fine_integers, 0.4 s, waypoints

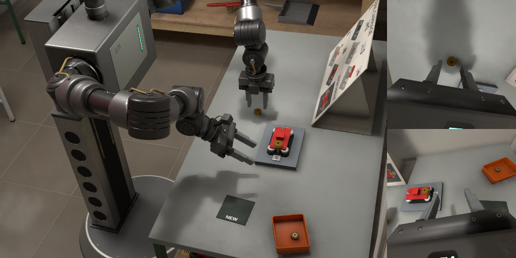R 571 -170 120, 79 15 -59, 19 -98 1, 60. L 509 126 46, 1 0 -100, 100 4 1, 44. Base. Camera 909 -1240 1268, -32 66 -68, 93 34 -10
57141,-17038,12042,-27217,-2598,-13834,6021,50895,12611,4628,21756,22579,29,4426,0,0,0

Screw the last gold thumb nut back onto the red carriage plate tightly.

57144,-16941,12010,-27240,-2549,-13812,6021,50982,12650,1622,21759,22577,28,4426,10,0,-1
